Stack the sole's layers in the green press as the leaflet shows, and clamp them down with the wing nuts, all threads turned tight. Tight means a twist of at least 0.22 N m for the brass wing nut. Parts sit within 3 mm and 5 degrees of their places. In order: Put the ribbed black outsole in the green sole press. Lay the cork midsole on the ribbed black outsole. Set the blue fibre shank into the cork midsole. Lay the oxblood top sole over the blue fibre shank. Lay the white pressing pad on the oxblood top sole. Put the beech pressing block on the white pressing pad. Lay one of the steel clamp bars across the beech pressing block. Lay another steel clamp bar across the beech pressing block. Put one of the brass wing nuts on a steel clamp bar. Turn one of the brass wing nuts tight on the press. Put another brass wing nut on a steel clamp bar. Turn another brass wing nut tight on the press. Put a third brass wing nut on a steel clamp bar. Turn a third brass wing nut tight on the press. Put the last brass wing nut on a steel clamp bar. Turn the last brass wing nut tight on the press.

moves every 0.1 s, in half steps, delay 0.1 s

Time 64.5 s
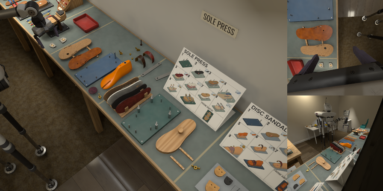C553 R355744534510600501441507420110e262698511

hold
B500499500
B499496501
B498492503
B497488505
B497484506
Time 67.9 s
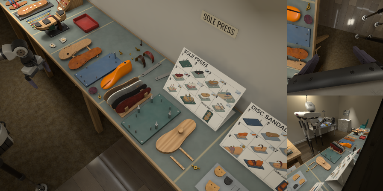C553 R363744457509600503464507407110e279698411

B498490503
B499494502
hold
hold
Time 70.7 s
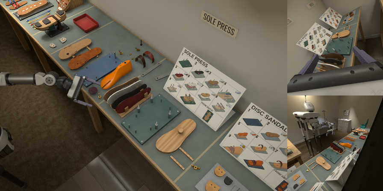C553 R441742429594531482471536411110e296720428

R558474484478476458500
R549482493478472464500
R539492496477470468500e544546522
R528504503477466474500e548538519
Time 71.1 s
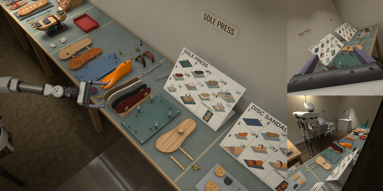C553 R454737425600500495495528404110e305730434

R518516506478466480500
R511528509479464486500
R505540509479464492500
R497546506480464498500
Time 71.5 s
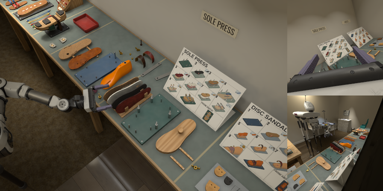C553 R458739426597486520521512403110e314739437

R489552505482466502500
R486556503483468506500
R482558500485470511500e540528504
R478558496487472513500e536520506
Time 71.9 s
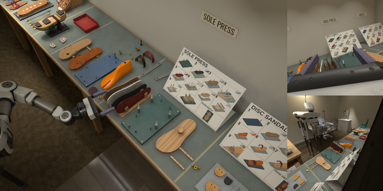C553 R457750427589490544544500410110e322747439

R477554494489474513500e534522503
R477550494491476513500e532524501
R477546492493480513500e526522501
R479540492495484512500e520518500
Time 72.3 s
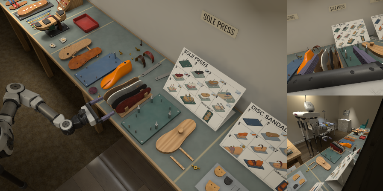C553 R452761426580502559560497420110e329751440

R481532492495488510500e518514498
R484524494497490510500
R488518495497492508500
R492510497
